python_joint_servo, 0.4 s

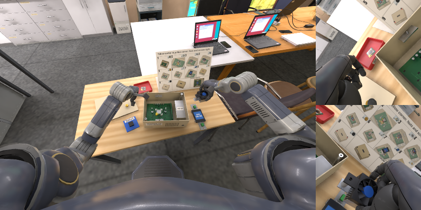R joints 77 68 -87 106 60 -63 14, 487 -291 172, 0 0 -100, 97 25 0, 33, tips 16 14 125, 16 79 125, 6 46 63, -10 43 56, -22 42 50. L joints 38 33 -66 105 12 -85 24, 501 128 123, 1 9 -100, -98 17 1, 31, tips 15 -15 107, 16 -79 108, 6 -43 74, -10 -41 65, -22 -40 58. Torso joints 585. Base. Head -2 57. Camera 103 -3 672, 54 -2 -84, -3 -100 0
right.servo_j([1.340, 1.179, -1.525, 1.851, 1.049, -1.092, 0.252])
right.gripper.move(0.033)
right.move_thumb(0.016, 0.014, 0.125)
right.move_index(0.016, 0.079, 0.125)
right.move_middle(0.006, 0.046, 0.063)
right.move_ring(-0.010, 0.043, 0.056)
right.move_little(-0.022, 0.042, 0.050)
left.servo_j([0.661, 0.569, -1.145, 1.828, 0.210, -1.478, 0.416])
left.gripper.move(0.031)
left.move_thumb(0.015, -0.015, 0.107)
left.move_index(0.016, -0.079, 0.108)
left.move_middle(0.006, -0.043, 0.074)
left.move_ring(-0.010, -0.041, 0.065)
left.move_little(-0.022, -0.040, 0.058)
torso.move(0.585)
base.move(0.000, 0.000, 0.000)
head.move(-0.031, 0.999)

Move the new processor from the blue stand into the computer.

right.servo_j([1.339, 1.180, -1.524, 1.851, 1.050, -1.092, 0.253])
right.gripper.move(0.018)
right.move_thumb(0.018, 0.044, 0.118)
right.move_index(0.018, 0.049, 0.118)
right.move_middle(0.006, 0.046, 0.062)
right.move_little(-0.021, 0.041, 0.051)
left.servo_j([0.943, 0.479, -1.134, 1.667, 0.429, -1.208, 0.016])
left.move_thumb(0.015, -0.016, 0.107)
left.move_index(0.016, -0.079, 0.109)
left.move_middle(0.006, -0.044, 0.074)
left.move_ring(-0.010, -0.040, 0.066)
left.move_little(-0.021, -0.039, 0.060)
head.move(-0.032, 0.999)
